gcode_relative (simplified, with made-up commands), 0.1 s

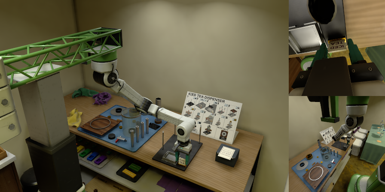R 484 -420 58, 0 0 -100, -2 -100 0, 57. Base. Camera -685 -869 1073, 77 47 -42, 51 -86 -2

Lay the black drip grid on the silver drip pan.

G91 G1 X0.1 Y0.1 Z5.6
